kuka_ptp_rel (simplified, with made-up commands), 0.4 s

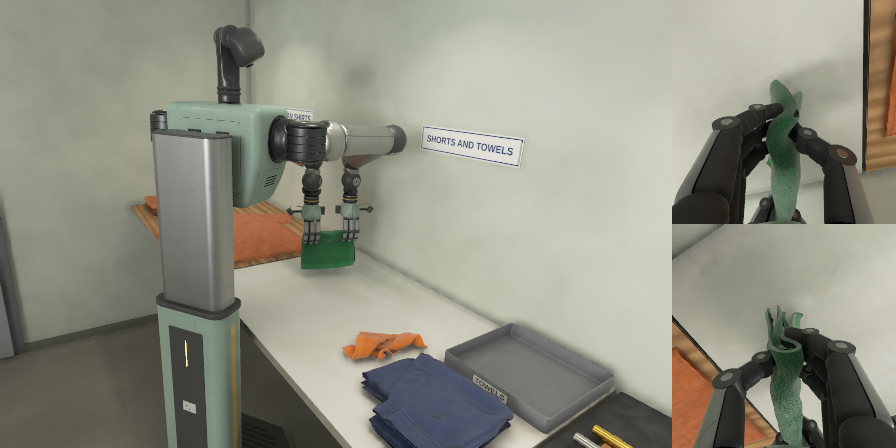R joints 91 31 -113 87 -68 2 -69, 563 -201 152, 0 -1 -100, -82 -58 1, 8, tips 0 -11 143, 23 10 145, 0 15 147, -23 10 146. L joints 87 -3 -108 83 -72 -2 32, 467 -76 151, 1 1 -100, 82 58 1, 8, tips 0 12 143, 23 -10 145, 0 -15 147, -23 -10 145. Torso joints 864. Base. Camera -1009 -755 722, 89 35 -30, 37 -93 5

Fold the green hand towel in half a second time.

R: PTP_REL {A1 -1.05, A2 -0.49, A3 2.04, A4 -2.47, A5 -1.58, A6 -0.02, A7 9.87}
R: GRIP(0.0)
R: SET_middle({middle_x 0.0, middle_y -1.0, middle_z -0.3})
L: PTP_REL {A1 1.92, A2 1.16, A3 -2.46, A4 -4.31, A5 2.46, A6 3.70, A7 -16.66}
L: GRIP(0.0)
